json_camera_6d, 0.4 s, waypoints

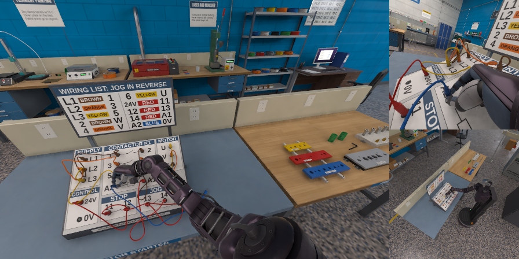R -325 229 600, -48 84 25, -83 -52 18, 0, tips 12 30 104, 13 49 105, 5 38 53, -9 36 47, -19 36 42. Base. Head -43 35. Camera 669, 0 -82 -58
{"arm": {"position": [-0.325, 0.229, 0.600], "rotation": [-0.280, 0.125, -0.952, -0.833, -0.524, 0.177], "gripper": 0.000, "thumb": [0.012, 0.030, 0.104], "index": [0.013, 0.049, 0.105], "middle": [0.005, 0.038, 0.053], "ring": [-0.009, 0.036, 0.047], "little": [-0.019, 0.036, 0.042]}, "base": [0.000, 0.000, 0.000], "head": [-0.755, 0.612]}

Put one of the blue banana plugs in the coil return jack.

{"arm": {"position": [-0.325, 0.227, 0.595], "rotation": [-0.304, 0.157, -0.939, -0.831, -0.525, 0.181], "gripper": 0.009, "thumb": [0.012, 0.023, 0.104], "index": [0.012, 0.056, 0.105], "middle": [0.005, 0.037, 0.054], "ring": [-0.009, 0.036, 0.048], "little": [-0.018, 0.036, 0.042]}, "base": [0.000, 0.000, 0.000], "head": [-0.752, 0.613]}
